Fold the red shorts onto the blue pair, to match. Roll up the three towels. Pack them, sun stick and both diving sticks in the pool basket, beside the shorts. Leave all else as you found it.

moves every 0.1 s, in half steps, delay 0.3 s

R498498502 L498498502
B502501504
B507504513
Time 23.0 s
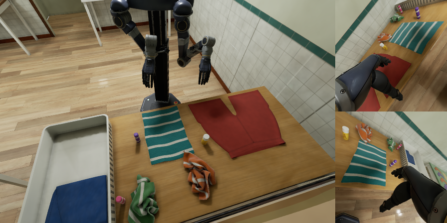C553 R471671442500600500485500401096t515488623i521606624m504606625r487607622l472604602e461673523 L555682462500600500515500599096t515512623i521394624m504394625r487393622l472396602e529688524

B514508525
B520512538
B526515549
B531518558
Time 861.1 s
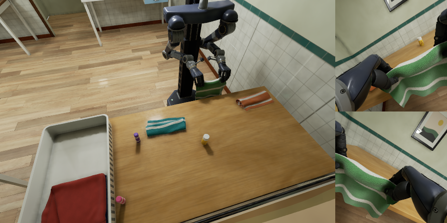C553 R562706469531582453522445419006t520533625i523557627m502552628r487548622l472549609e496704573 L604706480498582443478555581006t521468625i521445627m502449627r488453621l472451609e587698604

R504522481502500502500 L508520480
R504522481 L506520480
R506520480 L506520480500500502500
R506518478502500502500 L506518480504500501500
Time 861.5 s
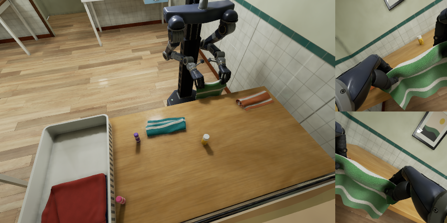C553 R563710465531583453522446419006t520533625i523557627m502552628r487548622l472549609e498706570 L605710477498583445478554581006t521468625i521445627m502449627r488453621l472451609e589702600

R506518478506500501500 L507518478506500501500
R506516478506500501500 L507518478506500501500
R507516476505500503500 L506516478505500503500
R507516476505500503500 L505514476505498503500
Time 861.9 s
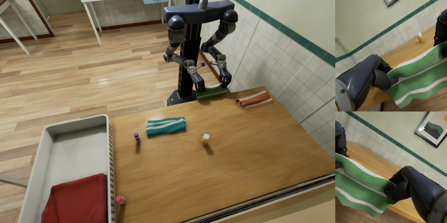C553 R565715460530584456523448418006t520533625i523557627m502552628r487548622l472549609e500709564 L606715472497585447478551583006t521468625i521445627m502449627r488453621l472451609e592706594

R505514476506502501500 L507514476506498501500
R505512476509502502500 L507514476508500500500
R507512476509500502500 L507512476509500502500
R509512474509500502500 L509512474509500504500
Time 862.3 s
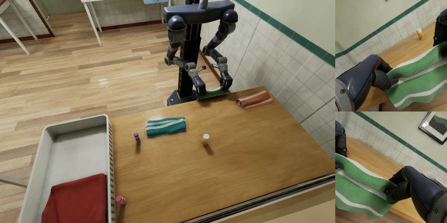C553 R566719455529587460524453415007t520533625i523557627m502552628r487548622l472549609e502713557 L608719466495587451476547585006t521468625i521445627m502449627r488453621l472451609e595710587

R506512472511500504500 L509512474511500504500
R506510472511500504500 L509510474511500502500
R509510474511500502500 L507510474511500502500
R507510476511500502500 L507510474511500504500
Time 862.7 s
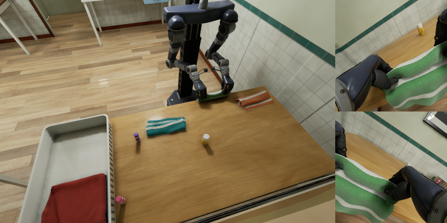C553 R568722449527590466524460412007t519532625i523556627m502552628r487548622l472549609e506715548 L609722461494590458476540588006t521468625i521445627m502450627r488454621l472451609e603714577

R507508476509500504500 L507508474509500504500
R507508476509500504500 L505506476509500502500
R506506478511500502500 L506506478511500502500
R504506479511500502500 L506506478511500504500
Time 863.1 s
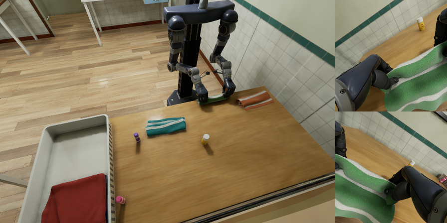C553 R569725443525593474525468409007t519532625i523556627m502552628r487548622l472549609e509717538 L611725455492593465475532592006t521469625i521446627m502450627r488454621l472451609e613716567

R506506478511500504500 L506506480511500504500
R506506480511500504500 L506506480511500502500
R504506481509500502500 L506504480509500502500
R504506481509500502500 L504504483509500504500
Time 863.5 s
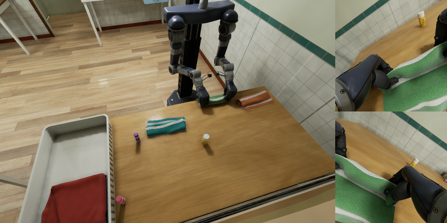C553 R571727438523596482526476406007t519532625i523556627m503551628r487548622l472549609e512716529 L612727450489596473475524594006t521469625i521446627m502450627r488454621l472451609e621716558

R504504483509500502500 L505504485511500504500
R502502491507500503500 L504502489
hold
hold
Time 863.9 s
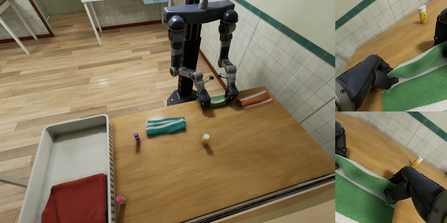C553 R572728434521597489526484405007t519531625i523555627m503551628r487548622l472549609e514715522 L613728446487597480474516595006t521470626i521447627m503451627r488454620l472451609e627714550

hold
hold
hold
hold
